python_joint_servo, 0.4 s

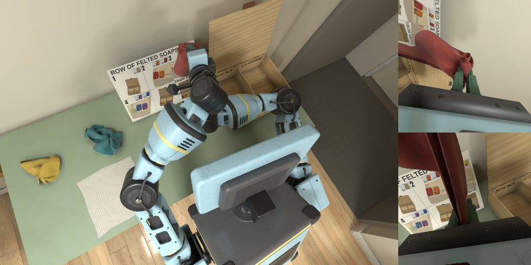R joints 142 21 -96 104 -132 96 -84, 625 -95 1070, 84 -26 -48, -28 -96 1, 12. L joints 159 6 -76 67 -114 74 -33, 621 -47 1357, 89 -27 -37, 38 1 92, 8. Torso joints 338. Base. Camera 268 181 1868, 21 -23 -95, -49 -87 10
right.servo_j([2.479, 0.362, -1.680, 1.818, -2.308, 1.676, -1.461])
right.gripper.move(0.012)
left.servo_j([2.768, 0.101, -1.319, 1.175, -1.988, 1.294, -0.569])
left.gripper.move(0.008)
torso.move(0.338)
base.move(0.000, 0.000, 0.000)

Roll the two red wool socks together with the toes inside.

right.gripper.move(0.005)
left.servo_j([2.767, 0.101, -1.319, 1.176, -1.989, 1.293, -0.566])
left.gripper.move(0.006)
